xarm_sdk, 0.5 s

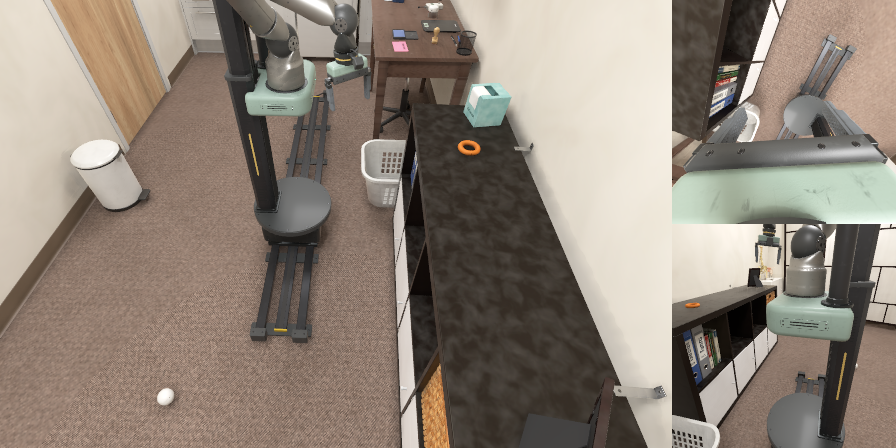R 292 -322 1030, 10 -3 -99, -87 -48 -8, 110. Base. Camera 296 -1322 1603, -3 65 -76, 100 5 0
arm.set_servo_cartesian([291.9, -321.7, 1029.8, -175.6, -4.5, -61.3])
arm.set_gripper_position(850)
base.move(0.0, 0.0, 0.0)

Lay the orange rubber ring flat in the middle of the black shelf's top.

arm.set_servo_cartesian([352.3, -299.7, 1006.1, -171.3, -6.8, -80.7])
